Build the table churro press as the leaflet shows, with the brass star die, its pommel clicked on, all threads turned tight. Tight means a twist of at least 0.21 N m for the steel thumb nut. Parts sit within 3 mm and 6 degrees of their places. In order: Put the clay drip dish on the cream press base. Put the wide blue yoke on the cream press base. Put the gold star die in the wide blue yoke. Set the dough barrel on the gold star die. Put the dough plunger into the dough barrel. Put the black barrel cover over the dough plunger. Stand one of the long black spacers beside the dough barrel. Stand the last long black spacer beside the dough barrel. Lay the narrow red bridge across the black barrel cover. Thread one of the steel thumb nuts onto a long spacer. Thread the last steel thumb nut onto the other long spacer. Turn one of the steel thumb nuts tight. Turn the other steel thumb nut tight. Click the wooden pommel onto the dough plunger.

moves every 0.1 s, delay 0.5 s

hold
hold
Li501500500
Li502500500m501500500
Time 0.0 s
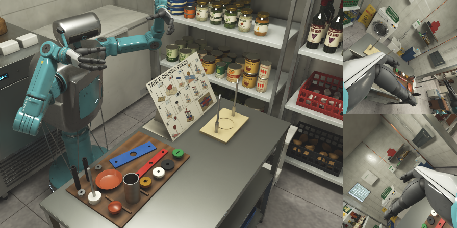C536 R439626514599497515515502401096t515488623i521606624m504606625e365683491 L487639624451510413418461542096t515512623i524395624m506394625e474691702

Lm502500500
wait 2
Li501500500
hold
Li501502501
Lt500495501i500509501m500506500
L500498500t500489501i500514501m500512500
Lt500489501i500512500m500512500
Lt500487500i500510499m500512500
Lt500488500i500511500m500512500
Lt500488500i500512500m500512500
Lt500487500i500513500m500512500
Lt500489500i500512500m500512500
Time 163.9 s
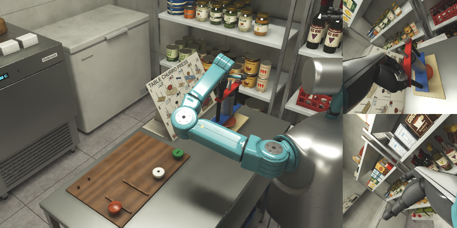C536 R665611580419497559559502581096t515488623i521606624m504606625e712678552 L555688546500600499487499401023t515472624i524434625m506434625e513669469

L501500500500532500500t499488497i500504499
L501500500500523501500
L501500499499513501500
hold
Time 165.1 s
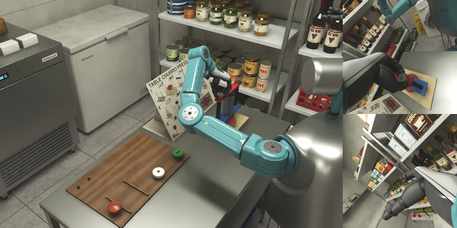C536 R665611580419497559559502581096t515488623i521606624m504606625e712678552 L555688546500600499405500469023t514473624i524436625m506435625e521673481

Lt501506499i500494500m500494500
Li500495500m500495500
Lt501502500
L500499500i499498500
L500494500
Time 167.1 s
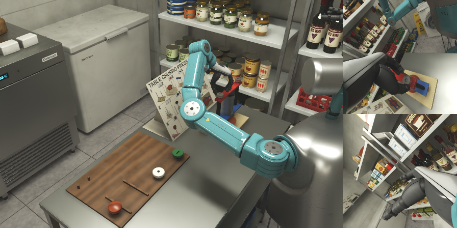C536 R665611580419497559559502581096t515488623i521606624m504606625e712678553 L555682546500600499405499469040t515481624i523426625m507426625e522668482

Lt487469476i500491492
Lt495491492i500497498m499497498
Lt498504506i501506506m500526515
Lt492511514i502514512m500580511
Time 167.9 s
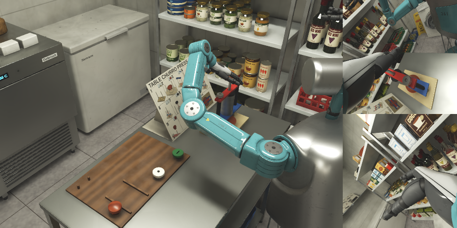C536 R665611580419497559559502581096t515488623i521606624m504606625e712678553 L555682546500600499405499469028t562400576i526360600m504354609e522668482

Lt496502499
Lt499503500i500503502m500499495
L499501498500499500500t500503501
L497503495500496500500t500502501
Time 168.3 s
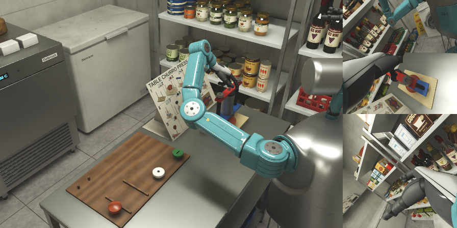C536 R665611580419497559559502581096t515488623i521606624m504606625e712678553 L555682546500600499405499469000t540417594i529384618m505460581e522668482

L495504493501493500500
L494503493501491500500m500500499
L495503492500489500500
L495504492500486500500
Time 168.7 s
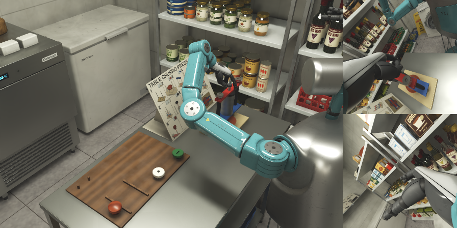C536 R665611580419497559559502581096t515488623i521606624m504606625e712678553 L555682546500600499405499469000t533420594i529390621m506460566e522668482

L495505492500485500500
L494505492500486499500
L495505493500487499500
L495503493500488500500
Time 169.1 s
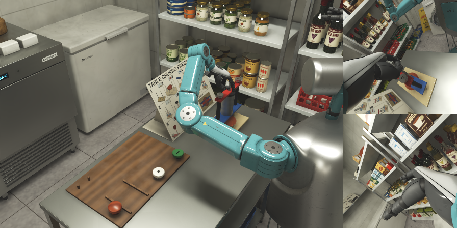C536 R665611580419497559559502581096t515488623i521606624m504606625e712678553 L553684543499600500409499459000t533422595i529390622m506459564e518670477

L496503494500489500500
L497504495500490500500
L498506497500492500500
L498508498500494500500
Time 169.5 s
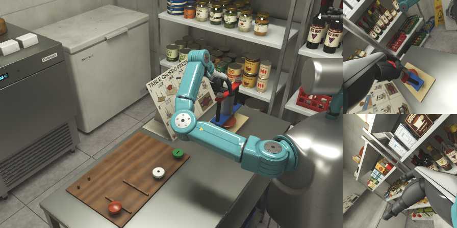C536 R665611580419497559559502581096t515488623i521606624m504606625e712678553 L551686540500600500420500441000t533422595i529390622m506459564e513672470

L499507499
L499504499500498500500
L500501500
hold
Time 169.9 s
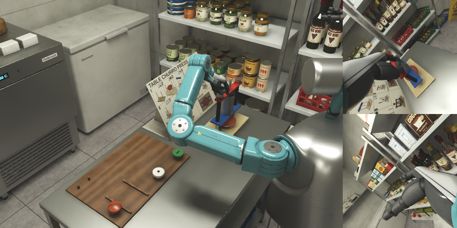C536 R665611580419497559559502581096t515488623i521606624m504606625e712678553 L549687538500600500430500429000t533422595i529390622m506459564e510673465

hold
L500500499
L499500497
L497500495e498498494
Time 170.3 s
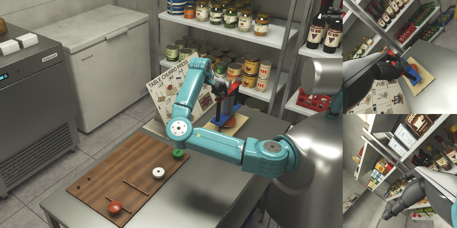C536 R665611580419497559559502581096t515488623i521606624m504606625e712678553 L549690537500600500433500425000t533422595i529390622m506459564e509675462

L497500495e497498491
L497500495
L497500495
L496500496
L495500496
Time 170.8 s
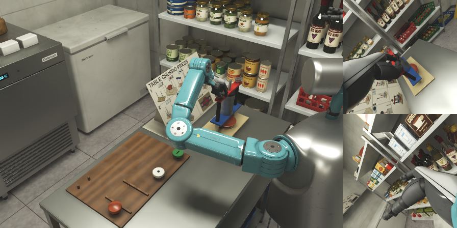C536 R665611580419497559559502581096t515488623i521606624m504606625e712678553 L549690537500600500434500425000t533422595i529390622m506459564e509675462

L495500497
L495500497
L494500499
L493500500i499500500
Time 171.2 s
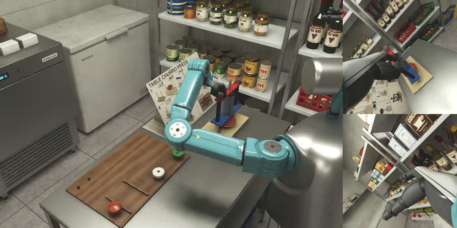C536 R665611580419497559559502581096t515488623i521606624m504606625e712678552 L547690535500600500434500425000t533422595i529390622m506459564e508674459

L493500501i498500500
L493500501
L492500502i496501500
L492500502
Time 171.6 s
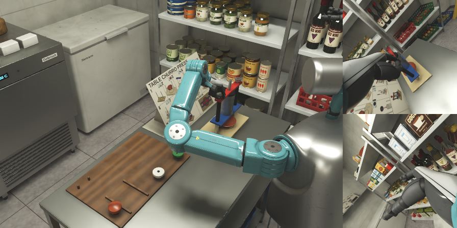C536 R665611580419497559559502581096t515488623i521606624m504606625e712678552 L545690533500600500433500425000t533422595i530390621m506459564e507674458

L492500503i495502500
L491500505i492501500
L492501506i491501501
L493501508i489501501
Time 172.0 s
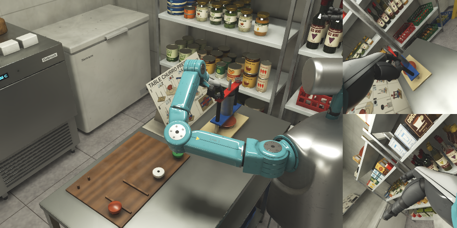C536 R665611580419497559559502581096t515488623i521606624m504606625e712678552 L543690533500600500433500426000t533422595i532389621m506459564e507674457

L495502509i490499500
L498502509500498500500i494496499
L500500507i497495498
L501500507i498493498
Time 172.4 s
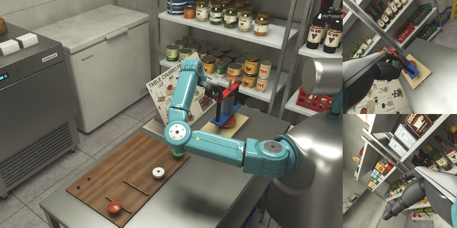C536 R665611580419497559559502581096t515488623i521606624m504606625e712678552 L541689533500600500432500427000t533422595i534393621m506459564e507674457

L502500508i500493498
L504499507i502492498
L505499506i504489497
L506499504
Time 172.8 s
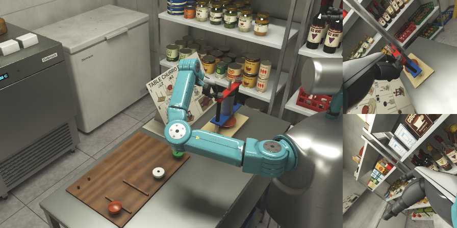C536 R665611580419497559559502581096t515488623i521606624m504606625e712678552 L539690536500600500433500426000t533422595i524398623m506459564e508675459

L508499503i505490496
L509499502i506492496
L509499501i507493497
L508499500i507497498
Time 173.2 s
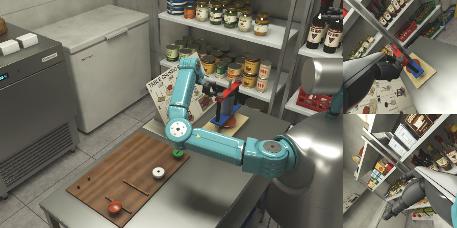C536 R665611580419497559559502581096t515488623i521606624m504606625e712678552 L539690539500600500434500425000t533422595i522394623m506459564e508674461

L507500498i505499499
L506500497i504502501
L505501496i503504502
L504500496i501506503
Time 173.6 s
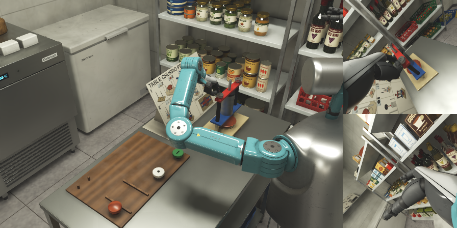C536 R665611580419497559559502581096t515488623i521606624m504606625e712678552 L541690540500600500434500425000t533422595i524384619m506459564e509674462

L503500495i500505502
L502500494i500505502
L500501494i499505502
L499501494i498506502
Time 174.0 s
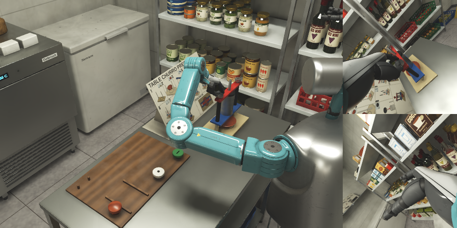C536 R665611580419497559559502581096t515488623i521606624m504606625e712678552 L544690539500600500434500425000t533422595i531381617m506459564e509674463

L498500494i498507503
L497500494i497508503
L496500495i497508503
L494501496i496509503
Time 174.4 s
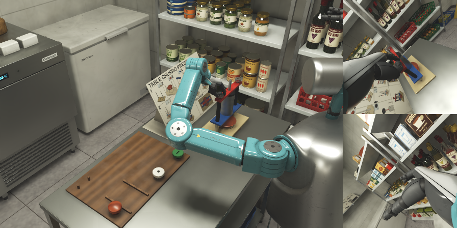C536 R665611580419497559559502581096t515488623i521606624m504606625e712678552 L546690537500600500433500425000t533422595i532384618m506459564e509675461

L492501497i496508503
L491500497i495509503
L491501499i495509504
L492501501i494509503
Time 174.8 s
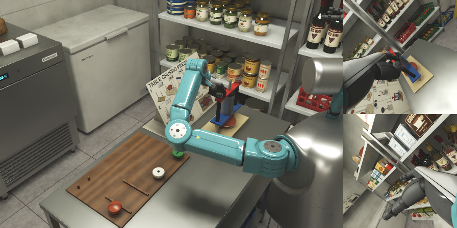C536 R665611580419497559559502581096t515488623i521606624m504606625e712678552 L545690535500600500433500426000t533422595i532385619m506459564e508675459

L492501503i494508503
L491502504i494505502
L493502505i494502501
L495501505i500493499
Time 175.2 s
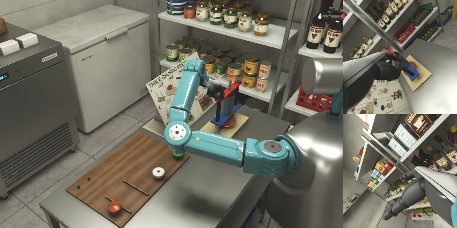C536 R665611580419497559559502581096t515488623i521606624m504606625e712678552 L543689533500600500432500426000t533422595i532392621m506459564e507675458

L497499505i503492498
L498499505i503492497
L499499507i502491497
L501499507i501490496
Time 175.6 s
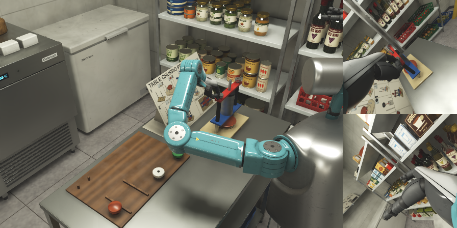C536 R665611580419497559559502581096t515488623i521606624m504606625e712678552 L540690534500600500433500426000t533422595i526399624m506459564e507675457

L502499507
L504499507i501487495
L506499507i502486495
L508499506
